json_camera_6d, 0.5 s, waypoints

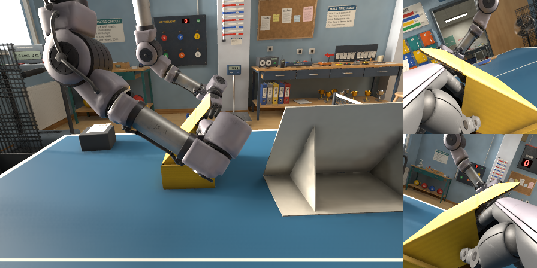R -8 43 674, -27 63 72, 7 -74 67, 0, tips 16 43 123, 22 59 124, 5 53 128, -12 43 56, -28 40 51. L -2 -37 887, -29 95 -12, -3 12 99, 0, tips 16 -40 123, 21 -55 124, 5 -53 125, -12 -43 56, -28 -40 51. Base. Camera 401, -4 -94 -35
{"right": {"position": [-0.008, 0.043, 0.674], "rotation": [-0.960, -0.232, -0.159, 0.068, -0.739, 0.670], "gripper": 0.000, "thumb": [0.016, 0.043, 0.123], "index": [0.022, 0.059, 0.124], "middle": [0.005, 0.053, 0.128], "ring": [-0.012, 0.043, 0.056], "little": [-0.028, 0.040, 0.051]}, "left": {"position": [-0.002, -0.037, 0.887], "rotation": [-0.957, -0.291, 0.006, -0.029, 0.117, 0.993], "gripper": 0.000, "thumb": [0.016, -0.040, 0.123], "index": [0.021, -0.055, 0.124], "middle": [0.005, -0.053, 0.125], "ring": [-0.012, -0.043, 0.056], "little": [-0.028, -0.040, 0.051]}, "base": [0.000, 0.000, 0.000]}

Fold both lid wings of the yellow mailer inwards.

{"right": {"position": [-0.009, 0.044, 0.674], "rotation": [-0.962, -0.227, -0.152, 0.066, -0.734, 0.676], "gripper": 0.000, "thumb": [0.017, 0.055, 0.119], "index": [0.021, 0.055, 0.123], "middle": [0.005, 0.037, 0.118], "ring": [-0.012, 0.043, 0.056], "little": [-0.027, 0.039, 0.051]}, "left": {"position": [-0.003, -0.036, 0.886], "rotation": [-0.960, -0.278, 0.007, -0.026, 0.114, 0.993], "gripper": 0.011, "thumb": [0.016, -0.032, 0.124], "index": [0.022, -0.062, 0.125], "middle": [0.005, -0.061, 0.125], "ring": [-0.012, -0.042, 0.056], "little": [-0.028, -0.039, 0.052]}, "base": [0.000, 0.000, 0.000]}
